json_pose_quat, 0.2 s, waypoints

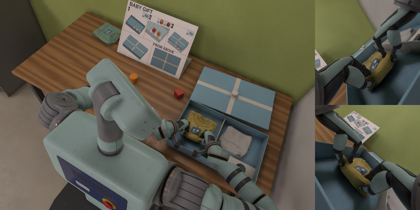R 402 -210 37, 18 27 -95, 93 27 25, 4, tips 14 26 105, 17 42 106, 4 43 106. L 398 -131 37, 20 -26 -95, -94 22 -26, 3, tips 13 -28 105, 19 -42 106, 3 -44 105. Base. Camera -125 -200 994, 51 22 -83, 49 -87 7
{"right": {"position": [0.402, -0.210, 0.037], "rotation": [0.008, -0.579, -0.798, -0.165], "gripper": 0.004, "thumb": [0.014, 0.026, 0.105], "index": [0.017, 0.042, 0.106], "middle": [0.004, 0.043, 0.106]}, "left": {"position": [0.398, -0.131, 0.037], "rotation": [0.002, 0.601, -0.782, 0.165], "gripper": 0.003, "thumb": [0.013, -0.028, 0.105], "index": [0.019, -0.042, 0.106], "middle": [0.003, -0.044, 0.105]}, "base": [0.000, 0.000, 0.000]}

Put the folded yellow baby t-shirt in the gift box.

{"right": {"position": [0.401, -0.210, 0.037], "gripper": 0.000, "thumb": [0.015, 0.050, 0.096], "index": [0.016, 0.028, 0.100], "middle": [0.004, 0.037, 0.102]}, "left": {"position": [0.397, -0.131, 0.037], "gripper": 0.000, "thumb": [0.015, -0.051, 0.096], "index": [0.016, -0.028, 0.100], "middle": [0.004, -0.038, 0.102]}}
